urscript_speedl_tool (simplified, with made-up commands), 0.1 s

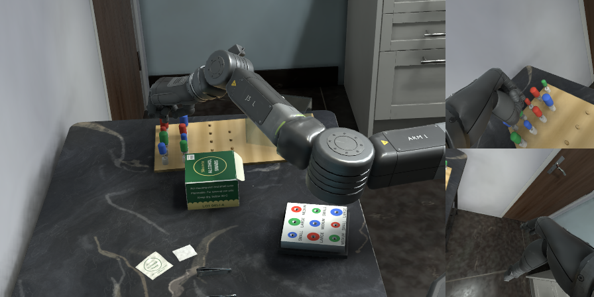R 252 560 1540, 0 100 0, -88 0 47, 96, tips 15 -12 123, 21 106 124, 4 106 125, -13 107 122, -28 104 102. L -157 721 1230, -27 94 21, 88 33 -35, 0, tips 22 -45 81, 17 -48 125, 6 -44 75, -10 -40 66, -22 -39 60. Camera 796, -3 55 84, 100 5 0

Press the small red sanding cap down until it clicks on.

right: speedl(in_tool([0.000, 0.000, 0.000, 0.00, 0.00, 0.00]), a=5)
right: rq_move(0)
right: set_thumb([0.000, 0.000, 0.000])
right: set_index([0.000, 0.000, 0.000])
right: set_middle([0.000, 0.000, 0.000])
right: set_ring([0.000, 0.000, 0.000])
right: set_little([0.000, 0.000, 0.000])
left: speedl(in_tool([-0.007, 0.001, 0.023, 0.00, 0.00, 0.00]), a=5)
left: rq_move(255)
left: set_thumb([0.000, 0.000, 0.000])
left: set_index([0.000, 0.000, 0.000])
left: set_middle([0.000, 0.000, 0.000])
left: set_ring([0.000, 0.000, 0.000])
left: set_little([0.000, 0.000, 0.000])
